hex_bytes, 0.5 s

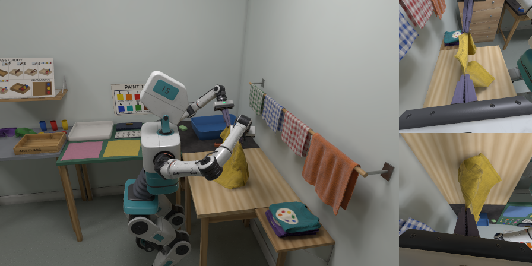R 252 716 1377, 10 74 67, -99 3 11, 2. L 206 726 1611, 23 71 -66, -95 3 -30, 2. Base. Camera 1024, 1 44 90, 100 -2 0

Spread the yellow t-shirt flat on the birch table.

626B2D4407F46F386FF55A90B3A4F15B38DA9BAFFF800800800
